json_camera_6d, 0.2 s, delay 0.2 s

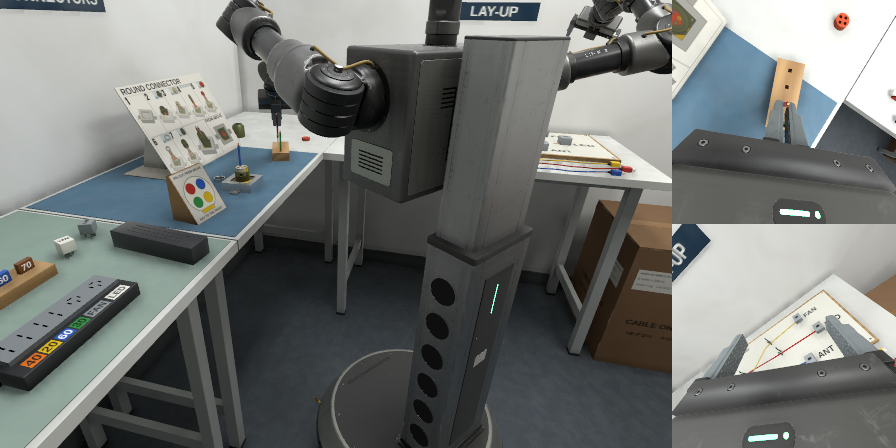R 814 -598 1283, 31 6 95, 82 49 -29, 110. L -205 -355 1382, -7 55 83, 99 -4 11, 5. Base. Camera 1292, 1 -89 -45
{"right": {"position": [0.814, -0.598, 1.283], "rotation": [0.479, -0.871, -0.104, 0.822, 0.487, -0.294], "gripper": 0.110}, "left": {"position": [-0.205, -0.355, 1.382], "rotation": [-0.092, -0.834, 0.544, 0.993, -0.036, 0.113], "gripper": 0.005}, "base": [0.000, 0.000, 0.000]}

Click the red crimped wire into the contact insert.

{"right": {"position": [0.813, -0.599, 1.282], "rotation": [0.479, -0.872, -0.104, 0.822, 0.487, -0.294], "gripper": 0.110}, "left": {"position": [-0.295, -0.351, 1.305], "rotation": [-0.126, -0.829, 0.544, 0.988, -0.057, 0.142], "gripper": 0.000}, "base": [0.000, 0.000, 0.000]}
